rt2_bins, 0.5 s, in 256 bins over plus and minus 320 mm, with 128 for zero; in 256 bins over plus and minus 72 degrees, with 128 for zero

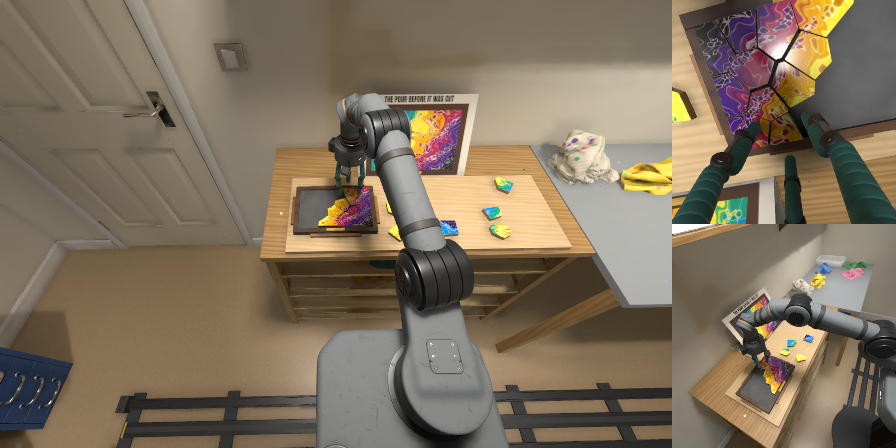R 698 102 69, 0 -1 -100, -50 87 -1, 63. Base. Camera 13 167 813, 58 -2 -82, -3 -100 0

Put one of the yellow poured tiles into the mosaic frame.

0 113 114 135 128 128 94 129 128 128 128
